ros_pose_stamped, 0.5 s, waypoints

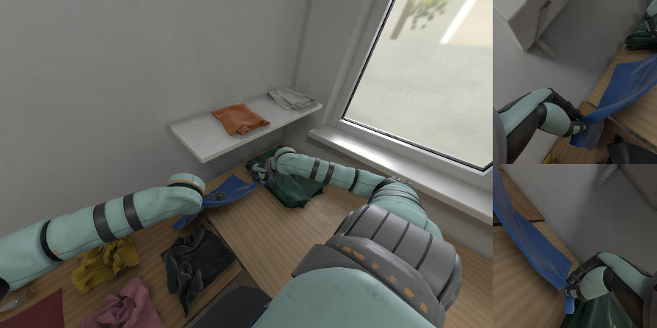R 405 -407 969, 6 1 -100, 99 9 6, 1, tips 11 32 105, 17 47 106, 3 45 105. L 417 -138 1043, 6 -1 -100, -97 24 -6, 0, tips 12 -31 105, 18 -44 106, 3 -44 105. Base. Head -40 40. Camera 75 -58 1490, 56 -49 -67, -64 -77 2
right_pose: {position: {x: 0.4046, y: -0.4072, z: 0.9695}, orientation: {x: 0.673, y: 0.739, z: 0.022, w: 0.020}}
right_gripper: {position: 0.0010}
right_thumb: {thumb_x: 0.0115, thumb_y: 0.0321, thumb_z: 0.1049}
right_index: {index_x: 0.0171, index_y: 0.0467, index_z: 0.1057}
right_middle: {middle_x: 0.0033, middle_y: 0.0447, middle_z: 0.1053}
left_pose: {position: {x: 0.4174, y: -0.1378, z: 1.0429}, orientation: {x: -0.617, y: 0.787, z: -0.023, w: 0.018}}
left_gripper: {position: 0.0003}
left_thumb: {thumb_x: 0.0124, thumb_y: -0.0310, thumb_z: 0.1052}
left_index: {index_x: 0.0183, index_y: -0.0439, index_z: 0.1061}
left_middle: {middle_x: 0.0034, middle_y: -0.0439, middle_z: 0.1045}
base: {forward: 0.0000, left: 0.0000, turn_left: 0.000}
head: {pan: -0.699, tilt: 0.700}

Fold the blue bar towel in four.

right_pose: {position: {x: 0.3570, y: -0.4078, z: 1.0368}, orientation: {x: 0.711, y: 0.702, z: 0.018, w: 0.019}}
right_gripper: {position: 0.0000}
right_thumb: {thumb_x: 0.0147, thumb_y: 0.0522, thumb_z: 0.0966}
right_index: {index_x: 0.0165, index_y: 0.0331, index_z: 0.0998}
right_middle: {middle_x: 0.0037, middle_y: 0.0392, middle_z: 0.1027}
left_pose: {position: {x: 0.4021, y: -0.1352, z: 1.0898}, orientation: {x: -0.608, y: 0.793, z: -0.023, w: 0.018}}
left_gripper: {position: 0.0000}
left_thumb: {thumb_x: 0.0152, thumb_y: -0.0521, thumb_z: 0.0967}
left_index: {index_x: 0.0160, index_y: -0.0281, index_z: 0.0991}
left_middle: {middle_x: 0.0041, middle_y: -0.0401, middle_z: 0.1023}
base: {forward: -0.0001, left: 0.0001, turn_left: 0.000}
head: {pan: -0.697, tilt: 0.700}
